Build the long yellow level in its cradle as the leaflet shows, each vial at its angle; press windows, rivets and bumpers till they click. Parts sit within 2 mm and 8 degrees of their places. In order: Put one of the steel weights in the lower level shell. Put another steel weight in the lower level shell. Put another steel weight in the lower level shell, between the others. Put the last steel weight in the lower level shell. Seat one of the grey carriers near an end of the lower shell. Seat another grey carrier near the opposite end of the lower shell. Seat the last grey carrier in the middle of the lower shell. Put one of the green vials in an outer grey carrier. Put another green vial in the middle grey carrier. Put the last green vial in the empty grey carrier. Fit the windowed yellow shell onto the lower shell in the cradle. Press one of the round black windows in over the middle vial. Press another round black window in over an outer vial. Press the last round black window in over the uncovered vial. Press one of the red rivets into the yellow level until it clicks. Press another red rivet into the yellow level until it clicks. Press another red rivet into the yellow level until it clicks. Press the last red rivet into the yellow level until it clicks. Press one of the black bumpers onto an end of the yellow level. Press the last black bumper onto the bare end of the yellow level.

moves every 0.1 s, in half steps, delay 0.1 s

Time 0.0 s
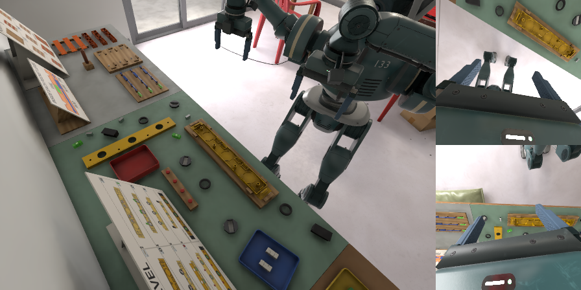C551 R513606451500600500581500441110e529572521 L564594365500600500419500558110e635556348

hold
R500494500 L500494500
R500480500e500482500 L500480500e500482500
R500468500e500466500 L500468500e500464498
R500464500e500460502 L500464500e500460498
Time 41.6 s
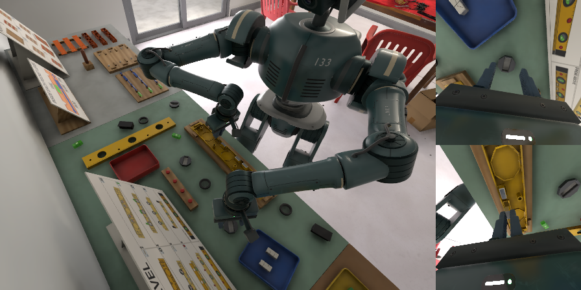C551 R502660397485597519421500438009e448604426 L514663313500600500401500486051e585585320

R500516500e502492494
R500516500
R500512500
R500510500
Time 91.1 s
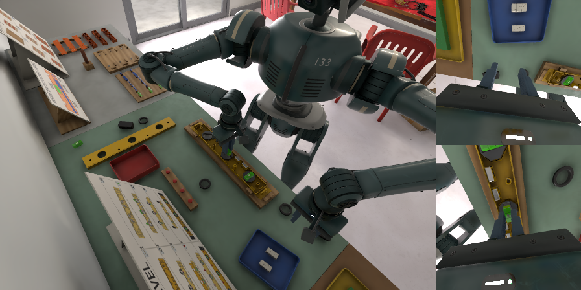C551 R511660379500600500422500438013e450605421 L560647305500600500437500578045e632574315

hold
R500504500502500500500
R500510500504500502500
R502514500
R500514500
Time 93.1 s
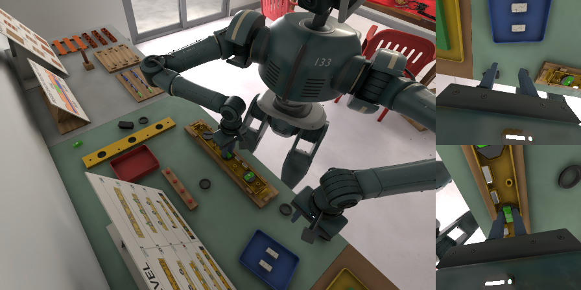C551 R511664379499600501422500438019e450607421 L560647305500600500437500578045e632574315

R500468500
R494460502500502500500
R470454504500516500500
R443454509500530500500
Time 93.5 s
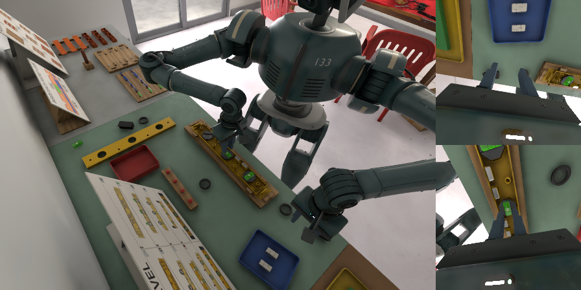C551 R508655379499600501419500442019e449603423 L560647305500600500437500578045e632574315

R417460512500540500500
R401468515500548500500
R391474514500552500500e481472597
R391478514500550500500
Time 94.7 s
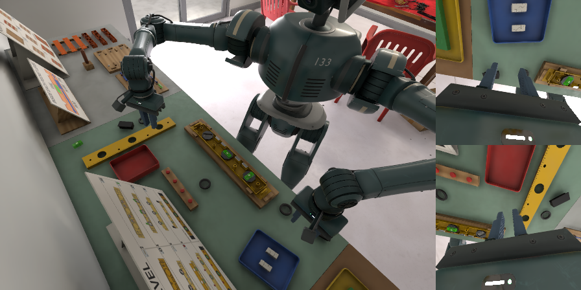C551 R439639390501600500412501548019e444593464 L560647305500600500437500578045e632574315

R431488508500528502500
R454492506500516502500
R478496503500508502500
hold
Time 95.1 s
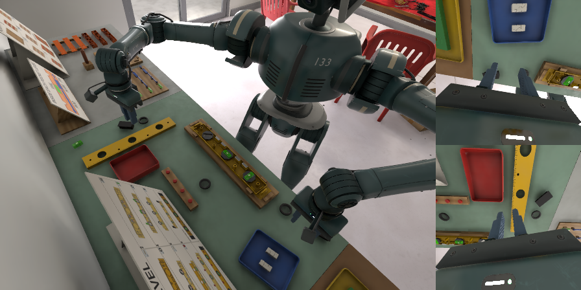C551 R429637392500600500421500561019e444593464 L560647305500600500437500578045e632574315

hold
hold
R500500500 B499497498
B499490496
B499482493
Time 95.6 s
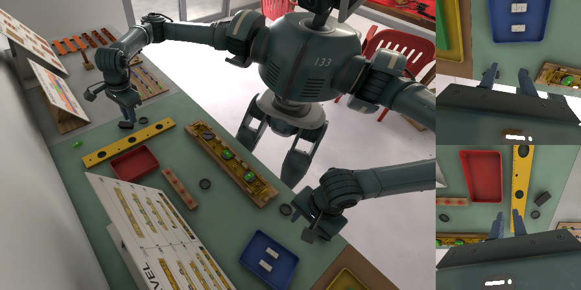C551 R428636393500600500421500561019e443593466 L559647306500600500438500578045e630574316

B500476491
B499472488
B499469487
R500500500 B499468487
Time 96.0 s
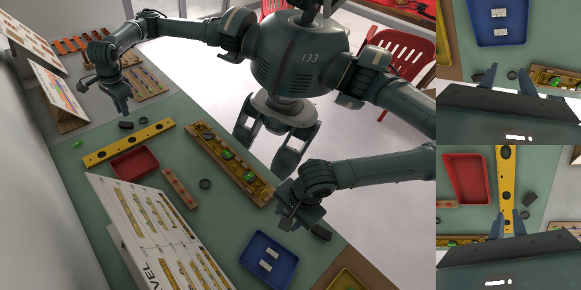C551 R418637404500600500423500564019e434593477 L546647312500600500440500580045e616574321

B499469488
B498471488
B498474489
B499479492
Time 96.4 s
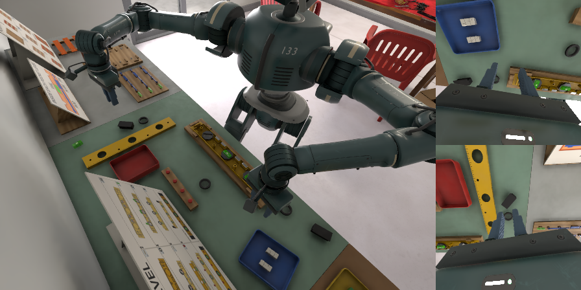C551 R405637418500600500425500567019e425593490 L530647322500600500443500582045e601574327

B500486494
B500493497
hold
hold
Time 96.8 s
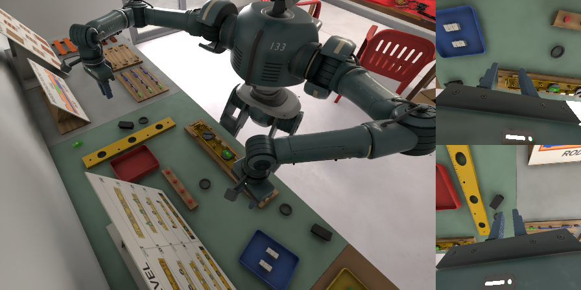C551 R401637423500600500426500568019e423593494 L524647325500600500444500583045e597574329

hold
hold
R498502498 L502500500500498500500
R487508487498500502500 L514504501500490500500
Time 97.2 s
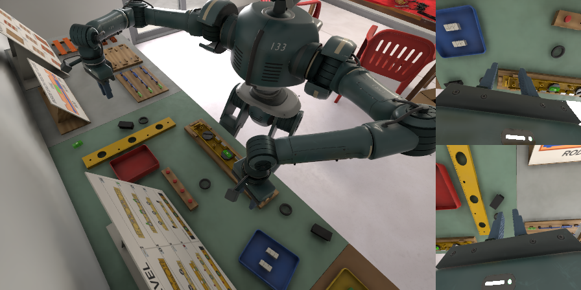C551 R401637423500600500426500568019e423593493 L524647325500600500444500583045e597574329

R474518471496500504500 L528508501500478500500
R453532449492500508500 L546512504500460500500
R437544433487500509500 L562516505500446500500
R428552422487500511500 L572520506500440500500
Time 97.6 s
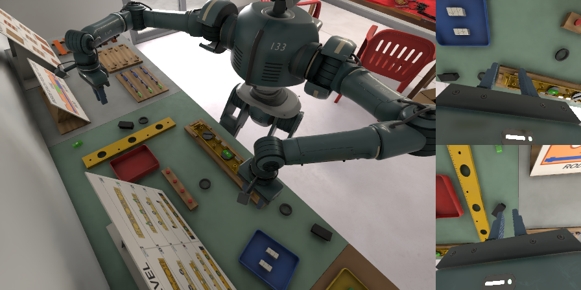C551 R393642415496600495426500568019e421595485 L532649326500600500427500568045e607576330

R422558418485502513504 L578524506500434498504
R426562422485502513500 L578528506500432498500e571516522
R435560433487500511500 L576530506500434500500e569520526
R456552456489500509500 L568534506500438500500
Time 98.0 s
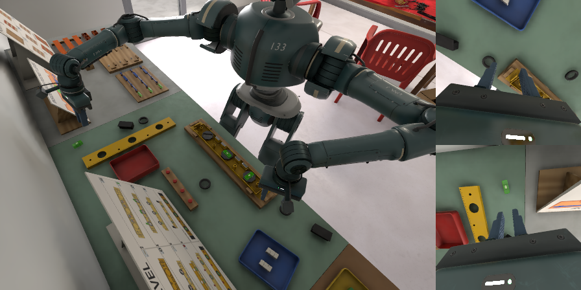C551 R377655398488598486427500568019e421601469 L549655327500600500403500524049e623580335

R477542477494500508500 L560538505502442500500e553536525
R491524489 L538536504500458500500e531530516
L518530503500476498500e510516505
L506518500
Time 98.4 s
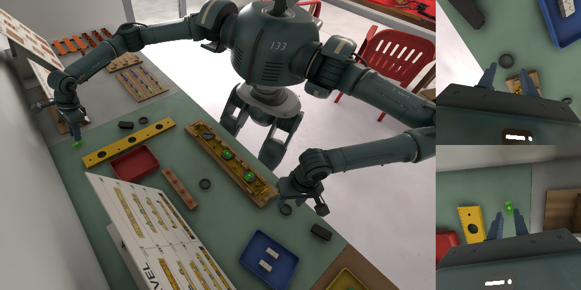C551 R372662393484597483427500568023e421603465 L560663329500600500401500487049e631586339

L502506498500498500500
L500500500
hold
hold
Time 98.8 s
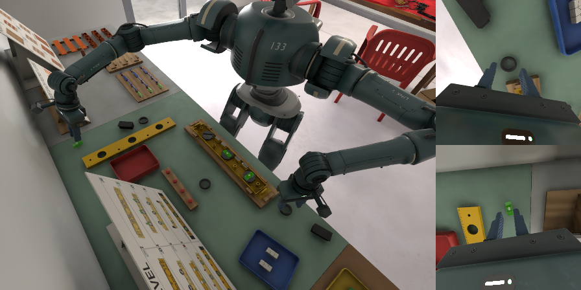C551 R372662393483597483427500568023e421603466 L560664329500600500401500484049e631586339

hold
R496508500498500500500
R492518500
R492528498
R496528494
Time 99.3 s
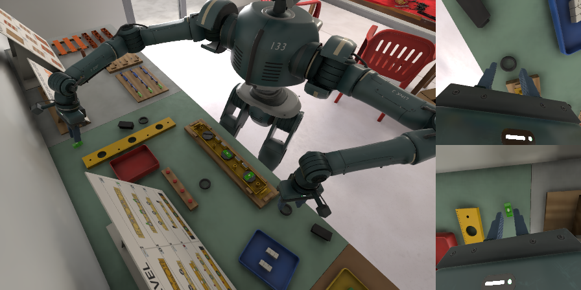C551 R371665394483597482427500568023e422605465 L560664329500600500401500485049e631586339

R498524496
R498516498
R498508498
hold
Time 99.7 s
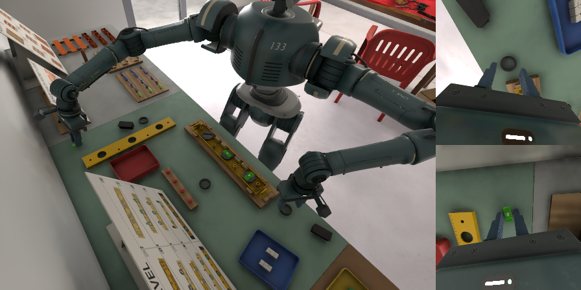C551 R370669393483597482427500568023e422606463 L560664329500600500401500485049e631586339

R500500500
R500500500500500500485
hold
hold
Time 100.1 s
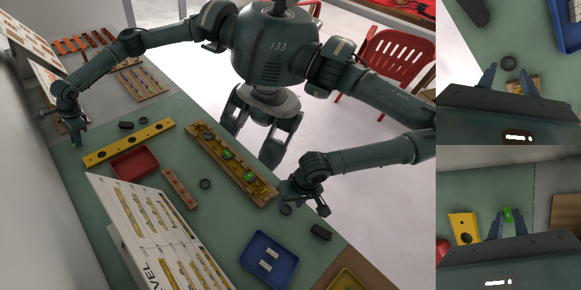C551 R370670393483597482427500568014e422606463 L560664329500600500401500485049e631586339

hold
hold
hold
R500490500
R500478502
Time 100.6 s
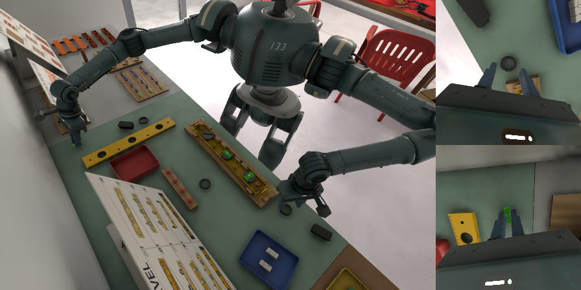C551 R370669393483597482427500568013e422606463 L560664329500600500401500485049e631586339

R498466502
R504456500500496500500
R528446503504480498500
R556440507508462498500
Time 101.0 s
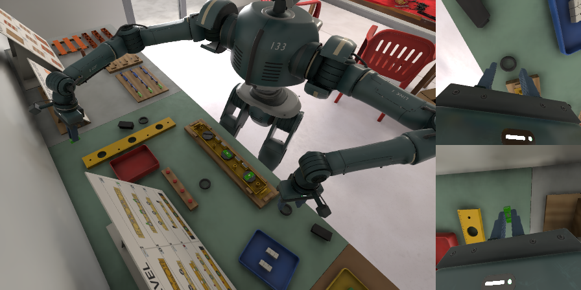C551 R373660393485597482422500563013e421603466 L560664328500600500401500485049e631586339

R592454509510448501500
R618472512512440499500
R627488515512436497500
R632496513510434497500
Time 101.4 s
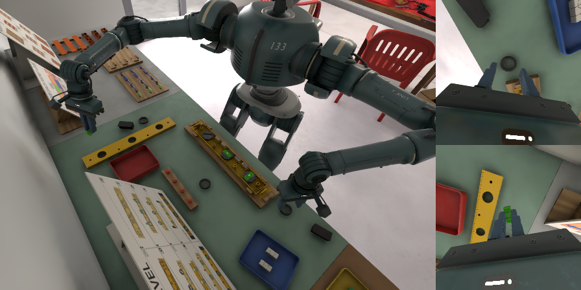C551 R396652395492599485403496524013e420600475 L560664329500600500401500485049e631586339

R632502513508436496500
R629502515506436494500e499492514
R632502513504434494500e500496506
R632500513504434494500e500504494
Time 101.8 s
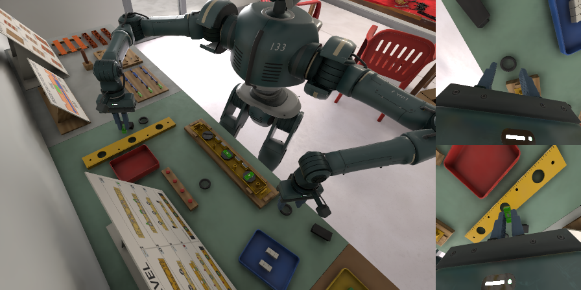C551 R425652397502599488403498475013e420599478 L560664329500600500401500485049e631587339

R630500513502436494500e501506484
R630502513500436492500e499506482
R632502513498436492500
R634500513498434492500
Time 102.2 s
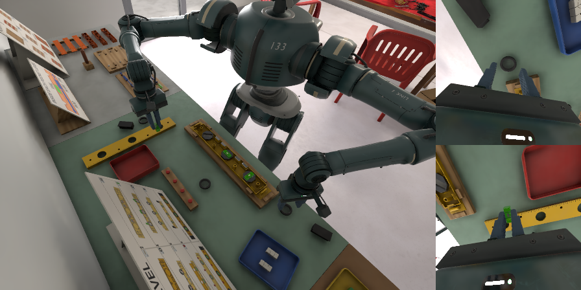C551 R453652400511599492426502432013e420600474 L560664329500600500401500485049e631586339

R632500513496436492500
R629504515495436490500
R622510512493440490500
R610516510492446492500
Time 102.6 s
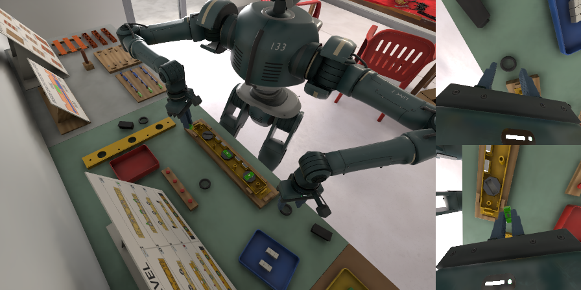C551 R481653402520598495467502406013e422605461 L560664329500600500401500485049e631586339

R578524508494460494500
R542528504496476496500
R516520501498490496500
R504508500
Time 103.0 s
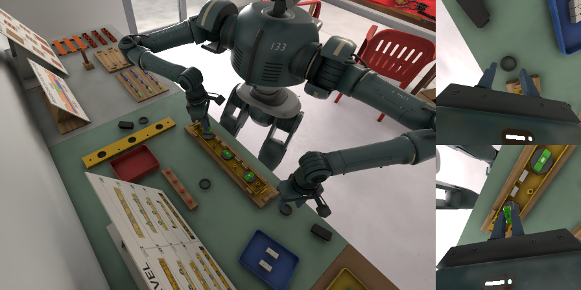C551 R493659403524597497488500401013e424609455 L560664329500600500401500485049e631586339

R500500500
hold
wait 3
R498506494500498502500
R497512490
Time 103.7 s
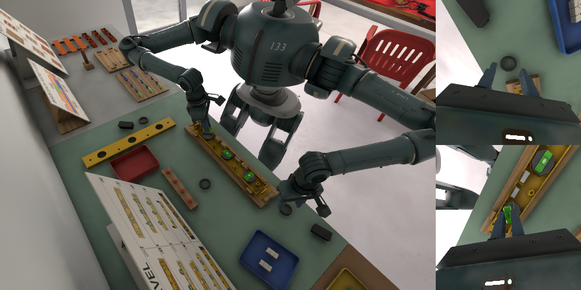C551 R493659403524597497488500401013e424610454 L560664329500600500401500485049e631586339

R498518492
R500520498
R500518500
R500514500
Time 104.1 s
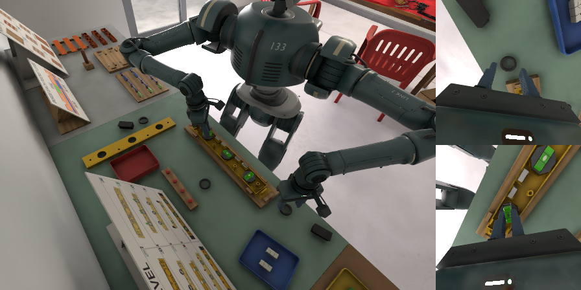C551 R492663402524597497489500401013e425612454 L560664329500600500401500485049e631586339

R500510500e500498498
R500508500
hold
hold
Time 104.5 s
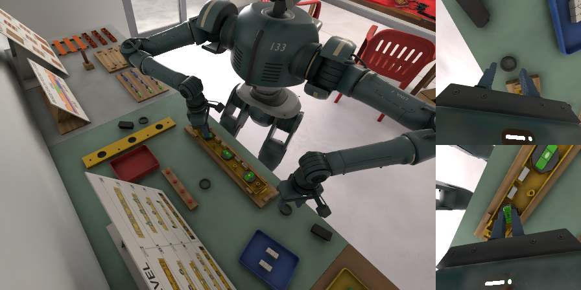C551 R493665402524597497489500401013e425611454 L560664329500600500401500485049e631587339

hold
R500500500500500500510
R500500500500500500506
hold
hold
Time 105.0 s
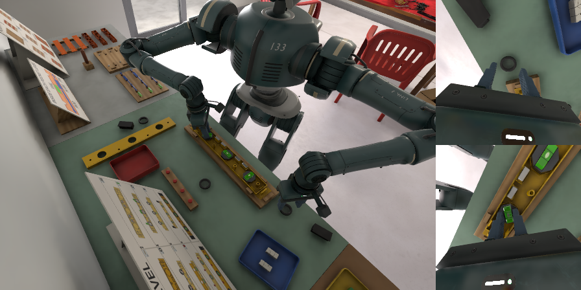C551 R493665402524597498489500401019e425611454 L560664329500600500401500485049e631587339

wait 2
R500490500
R500480500
R500468502
R494460502500498502500
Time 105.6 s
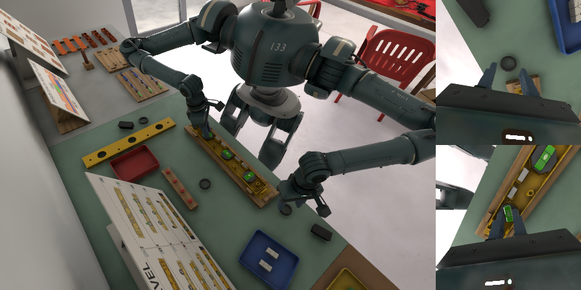C551 R493662402524597497489500401019e424610454 L560664329500600500401500485049e631587339

R468460498498490504500
R436468495496480508540
R408482493495472510540
R390494492495466512540
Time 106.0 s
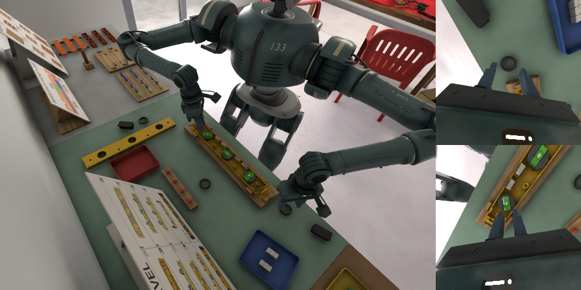C551 R483654401520598497499497400025e422604460 L560664329500600500401500485049e631587339

R384500492495466512533
R384504492495466512500
R386508492497466512500
R382510492497464514500
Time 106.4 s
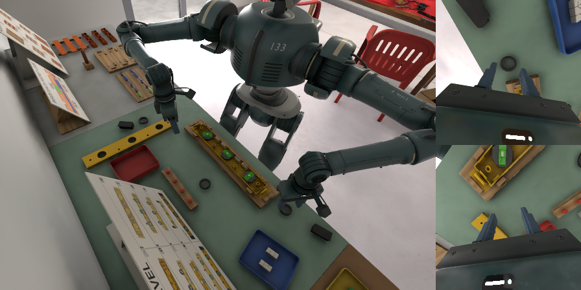C551 R457654400513599499525495403061e421601470 L560664329500600500401500485049e631587339

R384510492497464514500
R386512492497466512500e499490510
R396520493499468512500e500494504
R406526493499470510500e500500498
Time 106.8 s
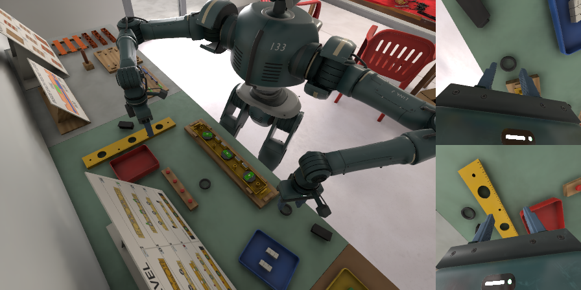C551 R432656399505600500550497413063e420600473 L560664329500600500401500485049e631586339

R440530495500478508500
R470528496500488506500
R488518497
hold
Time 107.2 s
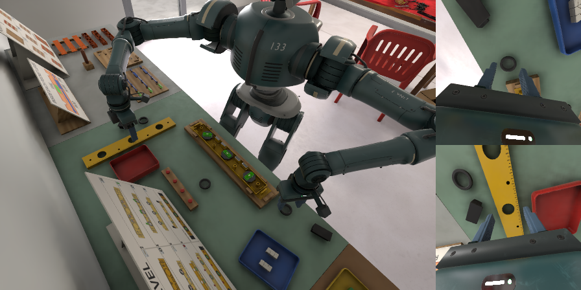C551 R420662398500600500562500421063e420601472 L560664329500600500401500485049e631586339

R502502500
hold
hold
hold
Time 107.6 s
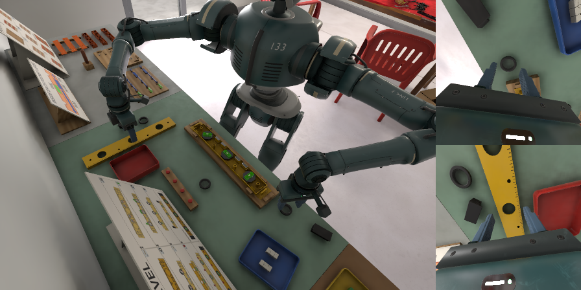C551 R420663398500600500562500421063e420601472 L560664329500600500401500485049e631586339

hold
R500510500
R500520498500498498500
R502532498
R502536500
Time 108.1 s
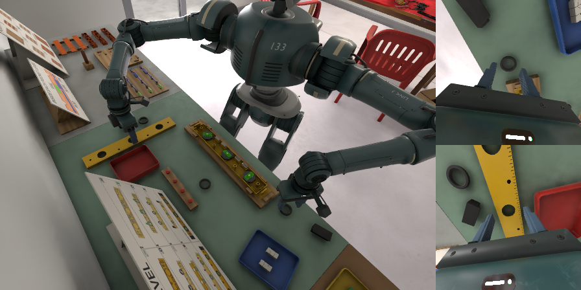C551 R420667398501600500562500422063e421603472 L560664329500600500401500485049e631586339

R500528500
R500518500
R500508500
hold
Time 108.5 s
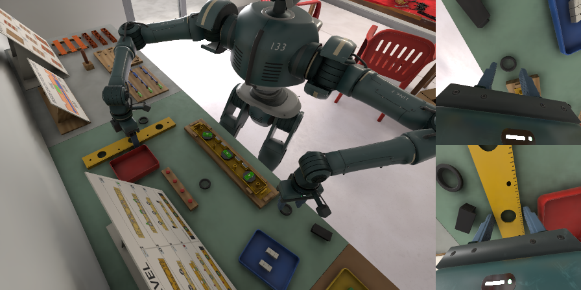C551 R420671398500600500562500422063e421604471 L560664329500600500401500485049e631586339

hold
R500500500500500500484
hold
hold
hold
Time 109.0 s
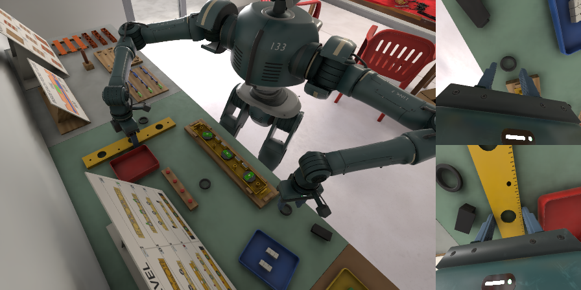C551 R420671398500600500562500422054e421604471 L560664329500600500401500485049e631586339

hold
hold
R500500500500500500490
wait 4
R500490500
R500478500
R500466500
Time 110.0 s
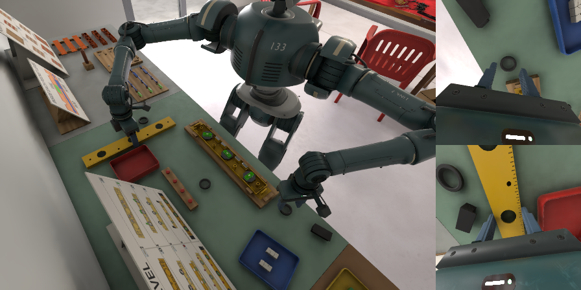C551 R420669398500600500562500422053e421604472 L560664329500600500401500485049e631586339

R502456500500502500500
R516446497500508500500
R536440492500518500500
R565450487500532500500
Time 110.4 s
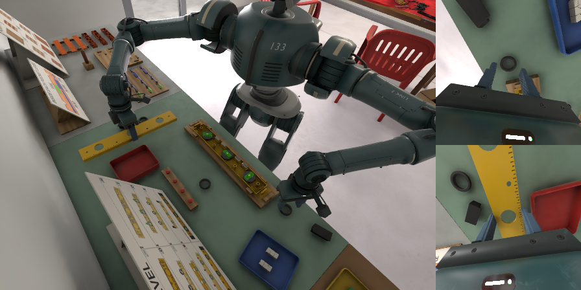C551 R424658397500600500556500417053e420600472 L560664329500600500401500485049e631586339

R585468484502542500500
R595482481502546500500
R595490479500548498500e504500454
R597496481500548498500e507502450
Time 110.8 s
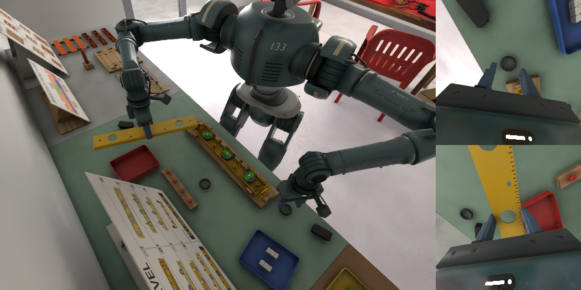C551 R444653393500600500525500403054e421600463 L560664329500600500401500485049e631586339

R597498481500548498500e509504446
R599500481500548498500
R597500479500548500500
R597500481500548500500
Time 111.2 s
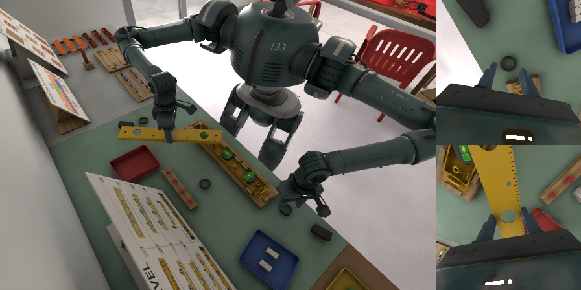C551 R466653388500600500489500401054e424601449 L560664329500600500401500485049e631586339

R595500481500548498500
R599500481500548498500
R599500479500548498500
R595502481500548498500
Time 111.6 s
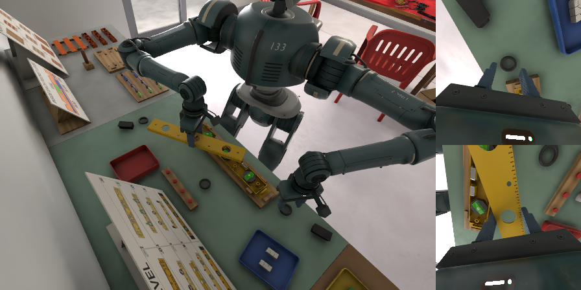C551 R488653383500600500454500411054e432604433 L560664329500600500401500485049e631586339

R593508481500548500500
R589514481500546500500
R579520484498542498500
R555528489498530498500
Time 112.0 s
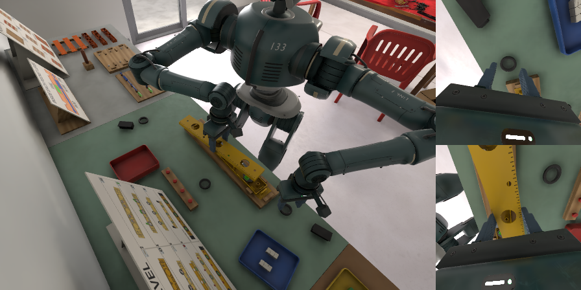C551 R507656379499600500427500432053e444608419 L560664328500600500401500485049e631586339

R528530495500518498500
R510518499
R502504500500502500500
hold
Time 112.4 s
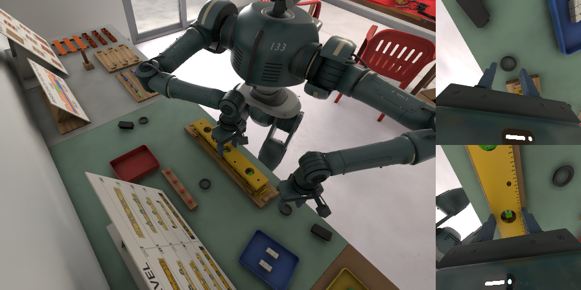C551 R511660379500600500421500439053e447610417 L560664329500600500401500485049e631586339

hold
hold
R500500500
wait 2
R502504498500498500500
R504510498502496502500
R502512500
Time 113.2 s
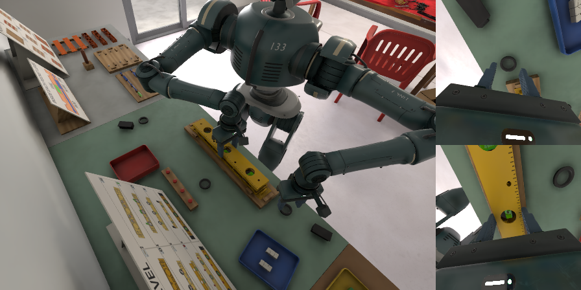C551 R511661378499600501422500437053e448611416 L560664329500600500401500485049e631586339

R500512500500500500500
R498512500
R500512500
R500510500
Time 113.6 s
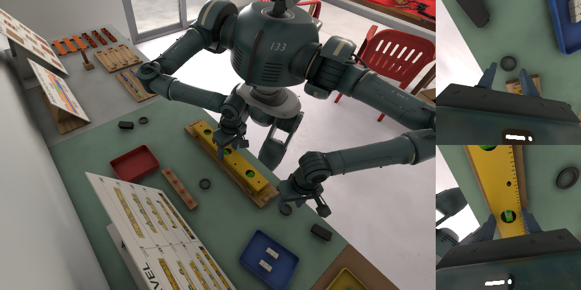C551 R511664378499600501422500437053e448612417 L560664329500600500401500485049e631586339

R500506500
R500504500
hold
hold
R500502500500500500510
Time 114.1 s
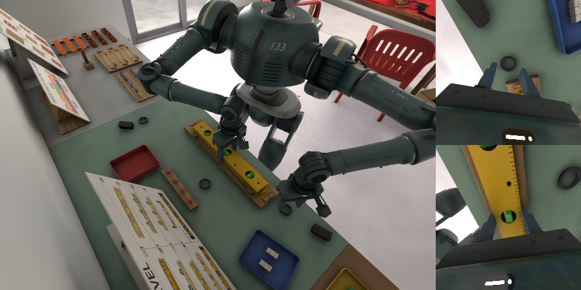C551 R511665378499600501422499437053e448612417 L560664329500600500401500485049e631586339

R500502500500500500505
hold
hold
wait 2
R500490500
